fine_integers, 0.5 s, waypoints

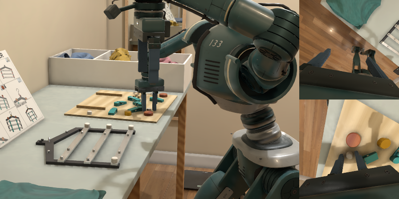R 187 -525 24, 0 0 -100, 98 19 0, 34. L 371 330 346, 0 0 -100, 0 -100 0, 110. Base. Camera 586 1377 556, -20 -95 -25, -98 20 2
18739,-52549,2369,-19990,-24230,85,3391,37098,32978,34629,31413,-3,4,11000,0,0,0

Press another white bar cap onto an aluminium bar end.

18739,-52549,2369,-20155,-24117,12,891,37162,32926,34591,31412,-3,4,11000,-7,-11,0
